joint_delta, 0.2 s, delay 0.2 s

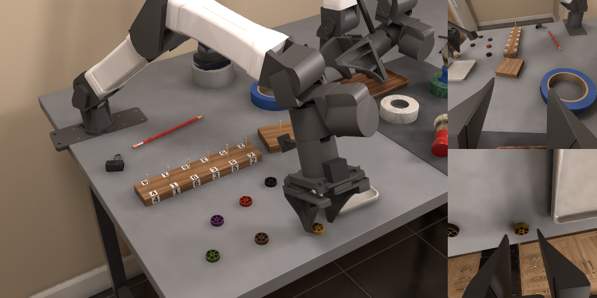R joints 25 52 53 53 100 23, 550 -85 21, 41 0 -91, 0 100 0, 40. L joints -11 -7 155 36 17 65, 234 156 107, 16 -94 -29, -94 -6 -33, 75. Camera 1077 -485 626, -74 34 -58, 45 89 -5

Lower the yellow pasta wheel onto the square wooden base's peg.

R499507504494500499501
